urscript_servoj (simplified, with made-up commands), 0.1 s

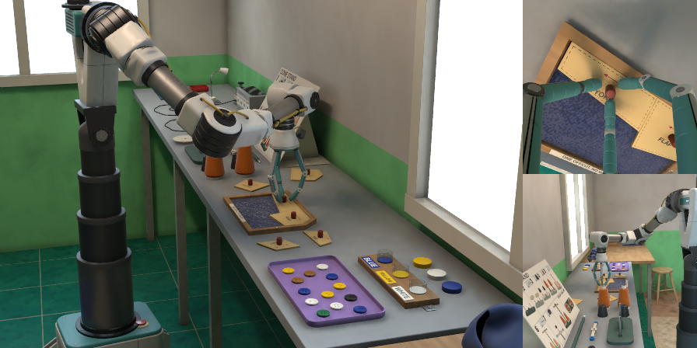R joints 33 49 -38 99 -125 97 -54, 473 -267 26, 1 -2 -100, -8 -100 2, 25, tips 0 -19 199, 16 10 199, -17 10 199. Torso joints 424. Base. Camera -458 -2201 758, 39 87 -30, 91 -41 0
servoj([0.5720, 0.8510, -0.6702, 1.7298, -2.1776, 1.6853, -0.9437])
rq_move(218)
set_thumb([0.000, -0.019, 0.199])
set_index([0.016, 0.010, 0.199])
set_middle([-0.017, 0.010, 0.199])
set_torso([0.424])
set_base([0.000, 0.000, 0.0000])

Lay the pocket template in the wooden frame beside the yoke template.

servoj([0.5951, 0.8556, -0.6634, 1.7497, -2.1595, 1.7195, -0.9317])
rq_move(219)
set_thumb([0.000, -0.019, 0.200])
set_index([0.017, 0.010, 0.199])
set_middle([-0.016, 0.009, 0.199])
set_base([0.000, 0.000, 0.0002])
